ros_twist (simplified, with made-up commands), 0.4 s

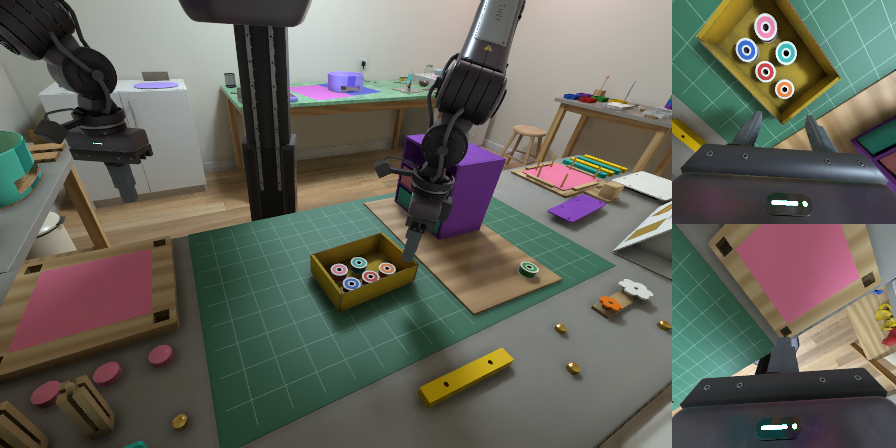R 357 -195 162, 0 0 -100, -10 -100 0, 0. L 410 340 94, -3 -8 -100, -94 33 0, 62. Base. Camera 879 157 455, -83 6 -56, 4 100 5

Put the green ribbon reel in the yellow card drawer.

right_twist: {linear: {x: 0.000, y: 0.001, z: 0.000}, angular: {x: 0.00, y: 0.00, z: 0.00}}
right_gripper: {position: 0.000}
left_twist: {linear: {x: -0.006, y: 0.277, z: -0.023}, angular: {x: 0.18, y: -0.04, z: -0.02}}
left_gripper: {position: 0.062}
cmd_vel: {linear: {x: 0.000, y: 0.000}, angular: {z: 0.000}}
